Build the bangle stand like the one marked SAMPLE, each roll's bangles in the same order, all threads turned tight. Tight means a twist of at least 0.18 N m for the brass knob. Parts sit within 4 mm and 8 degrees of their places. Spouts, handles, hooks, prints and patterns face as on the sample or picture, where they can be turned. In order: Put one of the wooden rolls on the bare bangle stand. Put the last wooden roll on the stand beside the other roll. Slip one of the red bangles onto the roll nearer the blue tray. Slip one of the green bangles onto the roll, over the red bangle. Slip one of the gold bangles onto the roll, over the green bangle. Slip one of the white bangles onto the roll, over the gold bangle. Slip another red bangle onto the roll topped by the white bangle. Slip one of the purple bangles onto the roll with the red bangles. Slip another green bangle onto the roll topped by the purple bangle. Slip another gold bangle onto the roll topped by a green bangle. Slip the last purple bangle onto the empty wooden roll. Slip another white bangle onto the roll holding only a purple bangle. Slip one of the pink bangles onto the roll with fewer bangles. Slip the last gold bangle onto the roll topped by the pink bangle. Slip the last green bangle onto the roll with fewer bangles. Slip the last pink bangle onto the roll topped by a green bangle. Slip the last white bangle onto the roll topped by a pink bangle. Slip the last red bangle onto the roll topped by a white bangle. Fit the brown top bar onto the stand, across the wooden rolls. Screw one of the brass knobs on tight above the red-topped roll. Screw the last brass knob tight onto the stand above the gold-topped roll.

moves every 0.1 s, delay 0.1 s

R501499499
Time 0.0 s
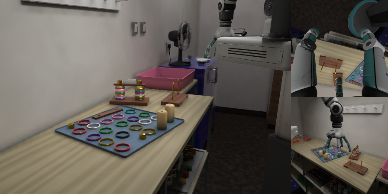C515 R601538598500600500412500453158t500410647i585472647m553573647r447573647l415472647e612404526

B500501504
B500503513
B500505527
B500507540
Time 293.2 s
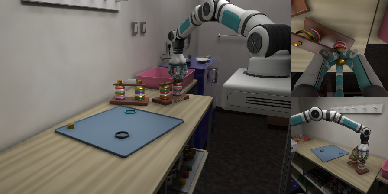C515 R548577642500600500597499523021t500486645i515494645m514516646r488517645l485494644e576482549

R501497498t500503498i496504497m494495497r503495497l505500497
R501495498t500499500i500500499m500500501r500501500l499500500
R500491499i501500500m500501500
R500483499t500500499r500500499
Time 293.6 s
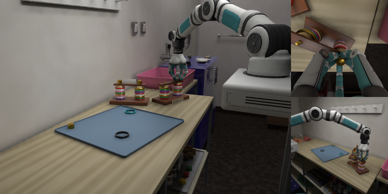C515 R548576642500600500597500523024t500484645i517493645m515516647r487518645l484494645e576481549

R500476499t500500499r500500499l500500499
R501483498t500496500i503499500m501503499r498503500l497499500
Rt500489501i508498500m504507500r495507501l491498501
Rt500486502i512497501m505510501r493510502l488497502
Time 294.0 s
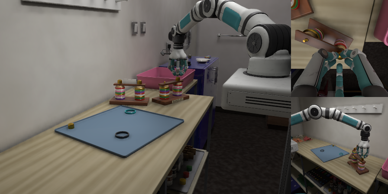C515 R548569642500600500598500522026t500483645i517493645m515517646r486519644l483494645e576478548

Rt500486502i513497502m506510501r492511502l487496502
Rt500487501i513497501m506510500r492511501l487496501
Rt500488500i512496500m507510500r492510500l487496500
Ri509497500
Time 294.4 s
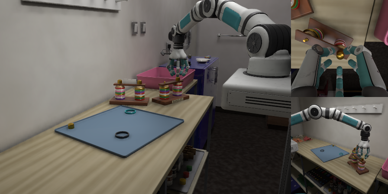C515 R548570642500600500598500522056t500466647i532490647m521529647r478531647l469490647e576478548

Rm502503500r498503500
Rt500501500i501500500m499500500l500500501
R498492497t500505500i496502500m497496500r503497500l505502500
R494483493t500508500i492503500m495493500r505494500l508503500
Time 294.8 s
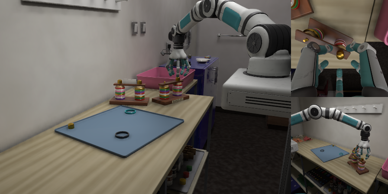C515 R548570642500600500598500522071t500458646i540487646m525535647r473537646l460487647e576478548

R484478483500498500500t500509500i490503500m494491500r506492500l510503500
R472480472500496500500t500510500i489503500m493491500r506491500l511503500
R464485465500492500500t500505500i495501500m497495500r507490500l505502500
R462492463500487500500t500505500i495502500m497495500r504494500l505502500
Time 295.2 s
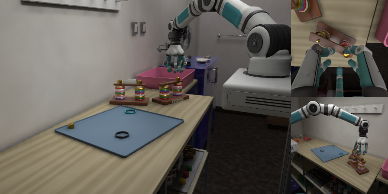C515 R541562635500600500597500525050t500469647i530490647m519526647r479529646l470490647e573471543

R463496464500484500500m498497500r503496500
R466498466499482500500t500503499i496502498m497496498r502497498l505501498
R468499468499482501500t500509496i487504494m492489494r508489495l513504494
R468499469500482501500t500501500i499500500m499499500r500499500l501500500
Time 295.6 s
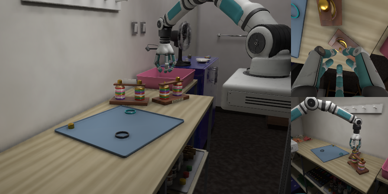C515 R524560621501600500589499546038t500474646i525492646m516522647r484522646l475492647e567462535

R468499469500481500500t500503499i495501498m497496498r503496498l505502498
R468500468500481500500t500496502i506498503m503505503r497504503l494498503
R468500469500482500500r498503502
R468499469500482500500
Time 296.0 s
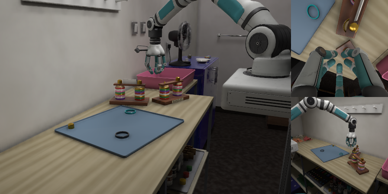C515 R510561607500600500573499569028t500477645i520493644m513517645r487518644l481494645e561458528

R469501469499481500500
R469501469499481501500
R468501469500481501500t500499500l499500500
R468500469500482500500
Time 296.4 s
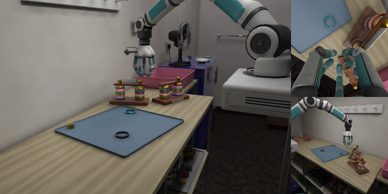C515 R496561594500600500551500586035t500475646i524492646m515521647r485521646l476492647e555457523

R468501469500482500500
R469502470500481500500
R469503470500481501500
R469503469500482502500
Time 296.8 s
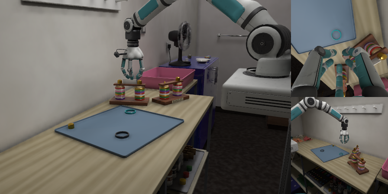C515 R481562581501600501524499597036t500474646i524492646m515521647r485521646l475492647e549458517

R469503469500482502500
R469503470500481502500
R469504470500481501500
R469504470501482501500
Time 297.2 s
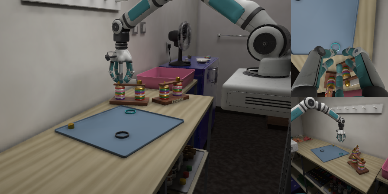C515 R467564568498600501496499600036t500474646i524492646m515521647r485521646l475492647e543459512

R469505470501482502500
R469506470501481502500
R470507470501481502500
R470508470501482502500
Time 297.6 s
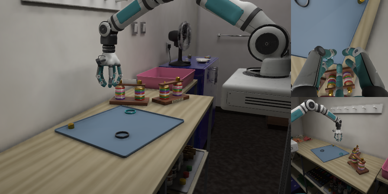C515 R453566555497600502469497595036t500474646i524492646m515521647r485521646l475492647e536463507

R470508471501482502500
R470510471501481501500
R470511471501481502500
R471513471502482502500
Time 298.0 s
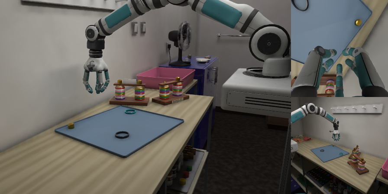C515 R439571542494600502444495582036t500474646i524492646m515521647r485521646l475492647e529470502

R470516471502483501500
R468521470501483501500
R470528472501486501500
R474533475501491500500
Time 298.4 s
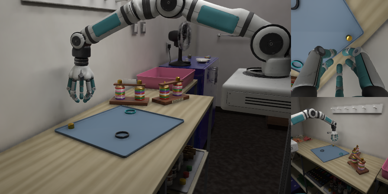C515 R425578530493600502424493565036t500474646i524492646m515521647r485521646l475492647e521482497

R482533482500495500500
R491529490
R498521497
R501513499
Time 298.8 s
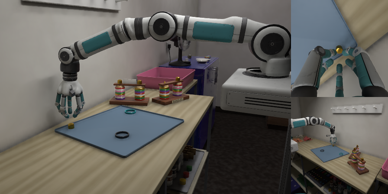C515 R416592522493600502418493557036t500474646i525492646m515521647r485521646l475492647e515501493

R501507500
R501503501
R502501501
hold
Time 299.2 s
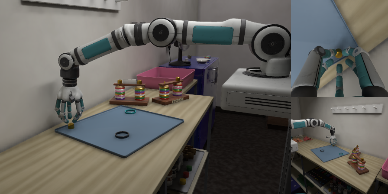C515 R416597521493600502418493557036t500474646i525492646m515521647r485521646l475492647e515505493

hold
hold
hold
R503498501
R503498502
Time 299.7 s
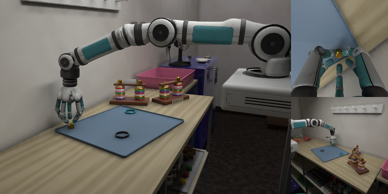C515 R416597521493600502418493557036t500474646i525492646m515521647r485521646l475492647e515505493

hold
hold
hold
R503504500t500501500i499500500m499499500r500499500l502500500
R504508499i497501499m498497499r501498499l503501499
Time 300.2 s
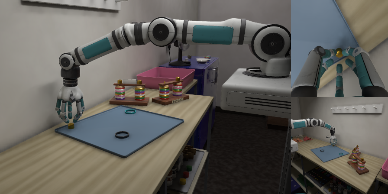C515 R416597522492600502418493557036t500474646i525492646m515521647r485521646l475492647e515504494

R503511500t500508497i489504495m493490495r507491495l511504495
R502510500t500500501i500501500m500499500r501500500l501500500
R502508500t500505498i494502497m496494497r504495497l507502497
R502505500t500498502i505498503m503504503r497503503l495498503
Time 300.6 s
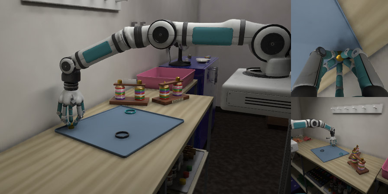C515 R417602522493600502418493557024t500478645i518494644m511515644r489516644l482494644e515507494

R506503500500500499500t500498501m503505502l496499502
R510501500499500496500i505498503m504505502l495498502
R512499499498500495500t500499500i502499501m502503501
R513500499498500495500r500501500l499500500
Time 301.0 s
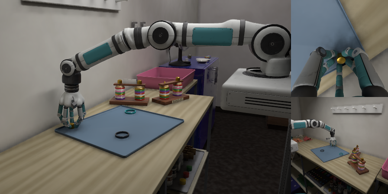C515 R418603521495600502418495557032t500476647i523493647m515521647r486518647l478493646e515508494

R509498499499500497500i499500500m500499500
R505498500m499498500
hold
Rm498498499
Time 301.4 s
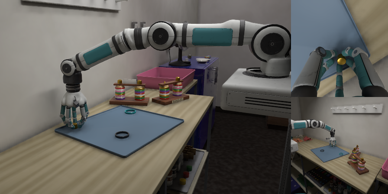C515 R421603521500600500418500557034t500476646i523492647m516522648r486519647l477493646e515508494

Rm498498499
hold
Rt500501500i498501500m498497499r501499500l501500500
R500498500t500505500i495502499m497495499r503496500l504501500
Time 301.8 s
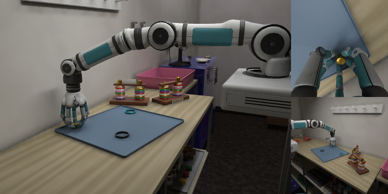C515 R421603521500600500418500557032t500476646i523492647m515520647r486519647l477493646e515508494

R498498501i495502500m499499500
R499499501t500505500i495502500r503496500l505502500
R501498501t500501500i498501499m498498499r502498499l502501499
R502488500500500500500t500504498i494502496m495494497r504494496l506502497
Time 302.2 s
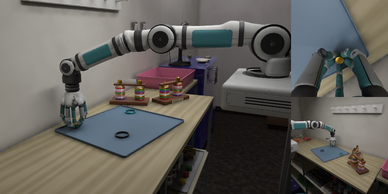C515 R420603521500600500418500557026t500480647i519494647m513518647r488517647l480494647e515511494

R502476501t500507495i489503493m493490494r507490493l510503494
R507462506500498500500t500508495i488504493r507490493l511503494
R514454512500495500500t500507496
R521454517500489500500
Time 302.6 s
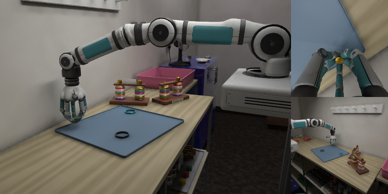C515 R421594522500600500417500556022t500481646i518494646m511515645r489516646l482494646e515502494

R525461521500485500500l510503495
R526470523500482500500
R524477523500481499500
R524482522500482499500
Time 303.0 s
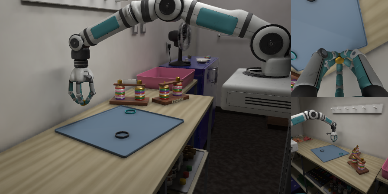C515 R430578531499600500408499538022t500481646i518494646m511515645r489516646l482494646e522481498

R525484522500482500500
R526485523500481500500
R526486524500481500500
R526488524500482499500
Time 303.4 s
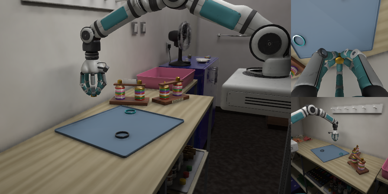C515 R441571540499600500401499511022t500481646i518494646m511515645r489516646l482494646e528471501

R527489524500482499500
R527490524500481500500
R527491524500481500500
R527492525500481500500
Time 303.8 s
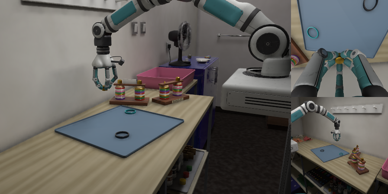C515 R452567550500600500401500483022t500481646i518494646m511515645r489516646l482494646e535464505

R527493525500482500500
R527493524500482500500i489503494m494493496r506490494
R527493524500481500500
R527494525500481500500
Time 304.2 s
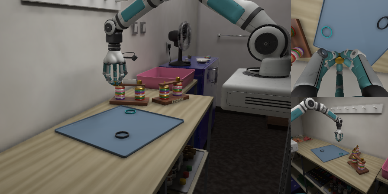C515 R463564561500600500410500457022t500481646i518494646m511515645r489516646l482494646e541459509

R527495525501481500500
R527496524501482499500
R527495524500482499500
R527496524500481500500
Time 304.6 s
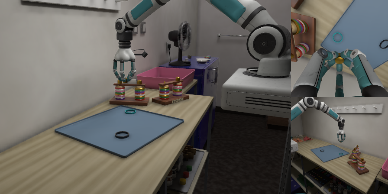C515 R475562572500600500426500433022t500481646i517494646m511516646r488516646l482494646e547456513

R527496525500481500500
R527496525500482500500
R527497524500482500500
R527497524501481500500
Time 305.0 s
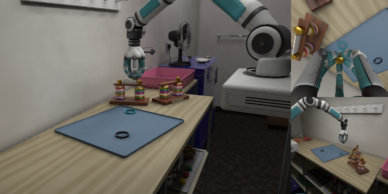C515 R486561582500600500447500415022t500481646i517494646m511516646r488516646l482494646e552455517

R527497524501481500500
R527498524500481500500
R527498524500481500500
R527498524500482500500
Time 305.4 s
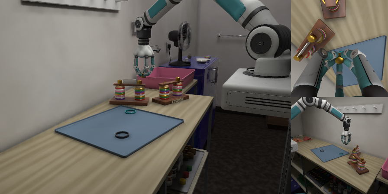C515 R498560593500600500473500404022t500481646i517494646m511516646r488516646l482494646e557455521

R527498524500482500500
R528499525500481500500
R530500527501481500500i489502494l510503494
R534503531501484500500
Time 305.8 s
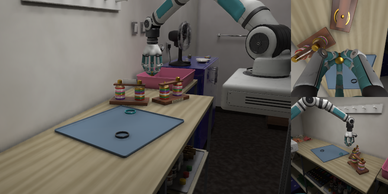C515 R509560604500600499501499400022t500481646i517494646m511516646r488516646l482494646e562456526

R536507532500487499500
R530514527500492499500
R521520519501496500500
R512518509
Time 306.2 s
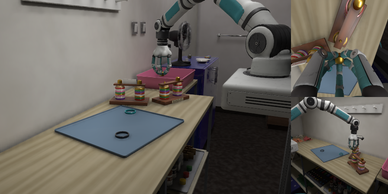C515 R523564617500600499520499402022t500481646i517494646m511515646r488516646l482494645e566461534

R505512502
R501505499
R500501499500500500500
hold
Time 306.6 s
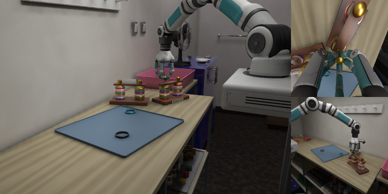C515 R526570619500600500522500402022t500481646i517494646m511515646r488516646l482494645e567464536

hold
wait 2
R500498498
R499498497
hold
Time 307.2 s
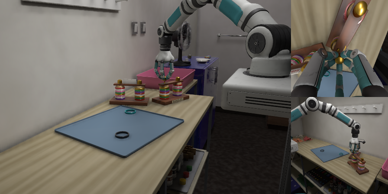C515 R526570619500600500522500402022t500481646i517494646m511515646r488516646l482494645e567464536

hold
hold
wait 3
R502500504
R504501509
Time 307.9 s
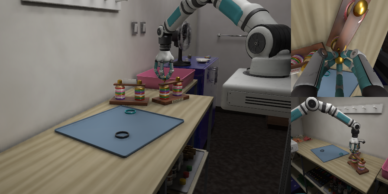C515 R526570619500600500522500402022t500481646i517494646m511515646r488516646l482494645e567464536

R504502509
R502502505
R501500501
hold
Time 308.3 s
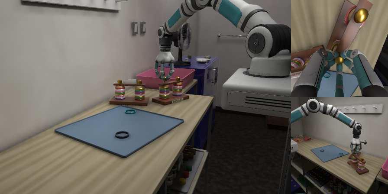C515 R527571623500600500522500402022t500481646i517494646m511515646r488516646l482494645e567467538

R501498499
hold
R501499499
R501500499
R501502499
R500503499
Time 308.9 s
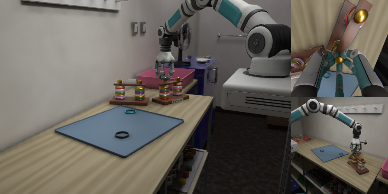C515 R527572623500600500522500402022t500481646i517494646m511515646r488516646l482494645e567467538

R500504499
R500504499
R501503499
R501501499
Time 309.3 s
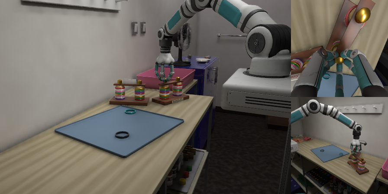C515 R527574623500600500522500402022t500481646i517494646m511515646r488516646l482494645e567469539

hold
hold
R501500499500522500500
R501500499500544500500
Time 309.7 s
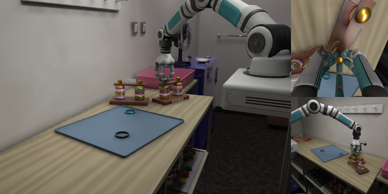C515 R527574623500600500518500402022t500481646i517494646m511515645r488515646l482494645e567469539

R501500499500553500500m496493496r505490494l510502495
R501500499500553500500
R500500499500553500500
R500500499500554500500
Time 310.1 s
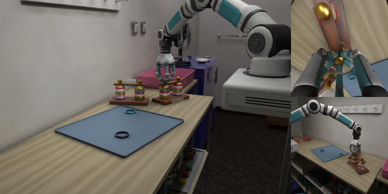C515 R527574623500600500445500417022t500481646i517494646m511515645r488515646l482493645e567469539

R501500499500554500500
R501500499500553500500
R501500499500553500500
R501500499500553500500m495494496r505490495
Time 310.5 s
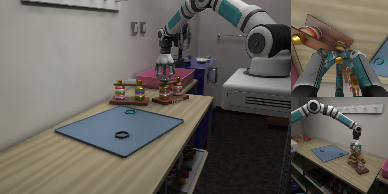C515 R527574623500600500402500481022t500481646i517493646m512515645r488515646l482493645e567469539

R501500499500553500500
R501500499500554500500
R501500499500554500500
R501500499500553500500
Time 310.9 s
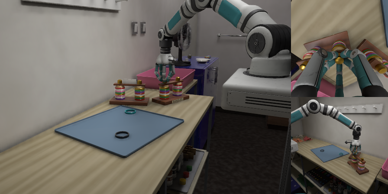C515 R527574623500600500418500557022t500481646i517493646m512515645r488515646l482493645e567469539

R501500499500553500500
R501500499500553500500
R501500499500553500500m494495497
R502500499500553500500
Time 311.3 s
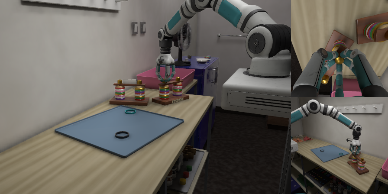C515 R527574623500600500482500598022t500481646i517493646m512515645r488515646l482493645e567469539

R502500499500554500500
R502500499500554500500
R502500498500553500500
R501500498500553500500
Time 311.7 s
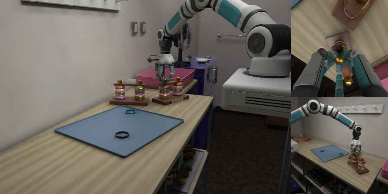C515 R527575623500600500557500582022t500481646i517493646m511515646r488515646l482493645e567469539

R501500498500553500500
R501500498500553500500
R502500498500553500500
R502500498500553500500
